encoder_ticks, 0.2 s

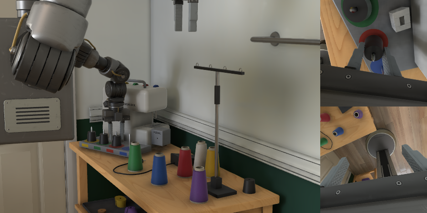R joints 158 -11 -134 83 -28 72 -161, 456 27 539, 0 0 -100, 0 -100 0, 110. L joints 85 71 -118 52 -63 18 -10, 392 745 71, 0 0 -100, 100 8 0, 36. Torso joints 788. Base. Camera 39 -1218 544, 26 95 -17, 96 -27 0
3844,1925,518,2991,1725,2867,213,110,3018,2861,705,2642,1336,2254,1938,36,788,0,0,2048

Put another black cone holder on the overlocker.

3844,1925,518,2991,1725,2867,213,110,3013,2862,708,2648,1343,2248,1944,63,788,0,0,2048
